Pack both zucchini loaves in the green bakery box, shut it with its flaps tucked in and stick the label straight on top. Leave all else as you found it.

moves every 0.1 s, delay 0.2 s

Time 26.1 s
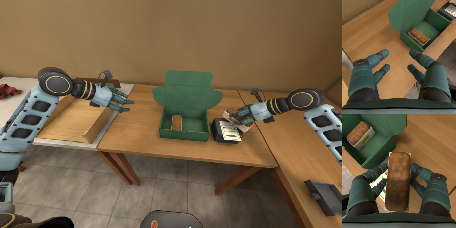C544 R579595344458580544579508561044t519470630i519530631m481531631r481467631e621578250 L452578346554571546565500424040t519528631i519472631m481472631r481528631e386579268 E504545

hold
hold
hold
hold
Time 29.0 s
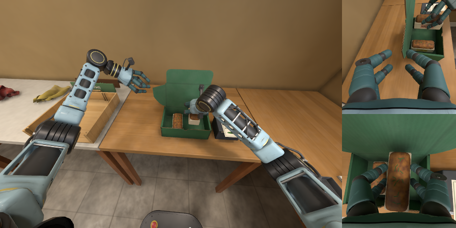C544 R530599357495580560600507499044t519470630i519530631m481531631r481467631e587589281 L468577379576562521513517402027t519522631i519478631m481478631r481522631e415573298 E504545

R500537497
R500543498
R500542498
R500537498
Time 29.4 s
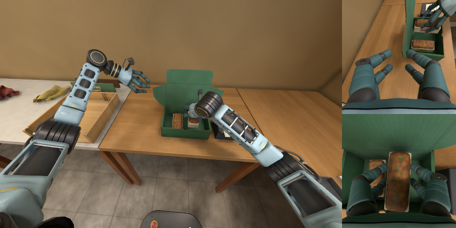C544 R530611357496580560600507498044t519470630i519530631m481531631r481467631e588592279 L468577379576562521513517402027t519522631i519478631m481478631r481522631e415573298 E504545

R501530498500500501500
R501524498i500497500m500497500r500505499
R501515499t500501500i500499500m500499500r500502500
R500507499500500500500t500499500i500501500m500501500r500499500
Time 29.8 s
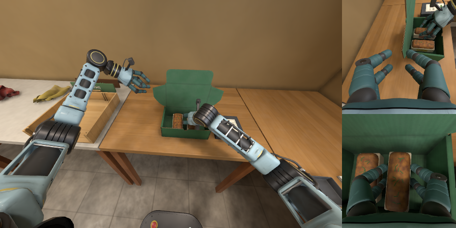C544 R530620357496580560600507498044t519470630i519530631m481531631r481467631e588596275 L468577379576562521513517402027t519522631i519478631m481478631r481522631e415573298 E504545

R500502499t500496500i500503500m500503500r500496500
Rt500495500i500505500m500505500r500495500
Rt500491500i500510500m500509500r500492500
Rm500506500r500492499 L501499499
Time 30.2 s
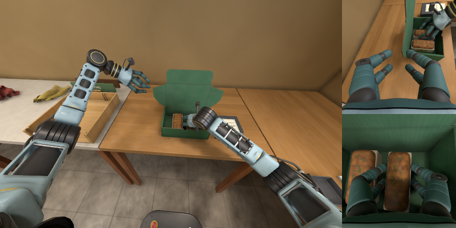C544 R530622357496580560600507498051t519466630i519533631m481534631r481464631e588597275 L468577379576562521513517402027t519522631i519478631m481478631r481522631e415573298 E504545

Rt500496500i500505500r500492499
hold
hold
Rr500498500
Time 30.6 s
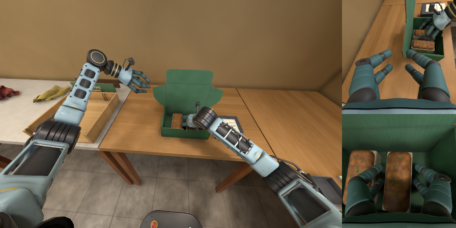C544 R530622357496580560600507498064t519460631i519540631m481540631r481457631e588597274 L468577379576562521513517402027t519522631i519478631m481478631r481522631e415573298 E504545

R500497499r500499500
R500486499e501494506
R500472499r500500501e501489510
R501461499r500503500
R502454498500499500500t500502500i500498500m500498500r500505500
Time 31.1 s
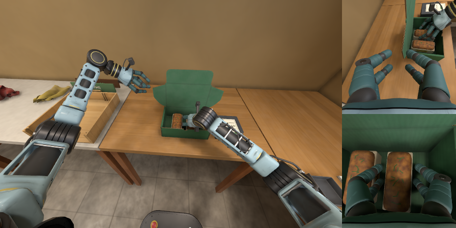C544 R530620357496580560600507498064t519460631i519540631m481540631r481456631e589595276 L468577379576562521513517402027t519522631i519478631m481478631r481522631e415573298 E504545

R509453496502493499500r500505500
R518452494504486498500t500503500i500496500m500496500
R531452493506476498500t500506500i500491499m500491499r500508500
R541452492507469498500t500511500i500490500m500490500r500511500
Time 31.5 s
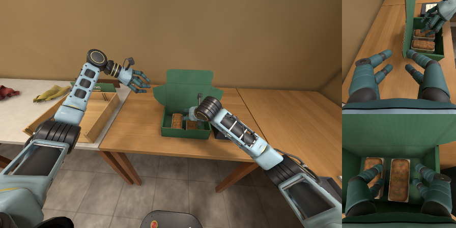C544 R531606356494579561600507501061t519461631i519539631m481538631r481460631e591590278 L468577379576562521513517402027t519522631i519478631m481478631r481522631e415573298 E504545

R549451493509463498500t500505500i500495500m500495500r500511500e553474470
R554451494510461499500t500509500i500491500m500491500r500509500
R557451499510460500500t500504500i500495500m500496500r500505500
R559453505510459502500t500504500i500495500m500496500r500505500
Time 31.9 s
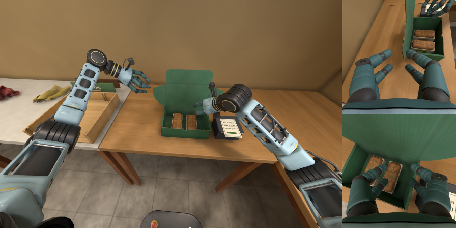C544 R543591354475575561594503535045t519470631i519531631m481530631r481470631e606583270 L468577379576562521513517402027t519522631i519478631m481478631r481522631e415573298 E504545

R558459514510459502500t500504500i500496500m500496500r500505500
R554468523510460503500t500501500i500498500m500498500r500502500
R546483531512461501500t500504499i500493498m500493498r500507498
R537496537513463500500t500501500i500498500m500498500r500503500
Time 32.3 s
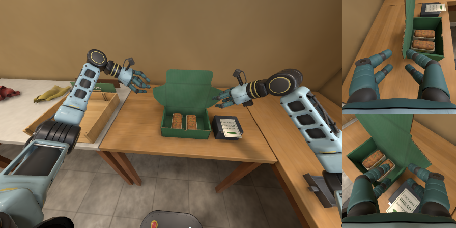C544 R563576358445568549565498576032t519476631i519524631m481524631r481476631e612576267 L468577379576562521513517402027t519522631i519478631m481478631r481522631e415573298 E504545

R526506535512469499500t500504500i500494499m500494499r500507499
R516510529510476498500t500500501i500500501m500500501r500500501
R507508517507485498500t500504499i500494499m500494499r500505499
R502505508t500499501i500502501m500502501r500497501
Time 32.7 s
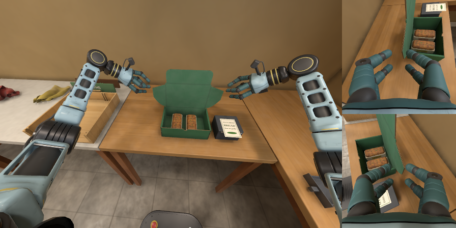C544 R573575367430562535536489592025t519478631i519520630m481520630r481481630e604570279 L468577379576562521513517402027t519522631i519478631m481478631r481522631e415573298 E504545

Ri500503501
Rt500498501
R500500499
R500500499500500499500
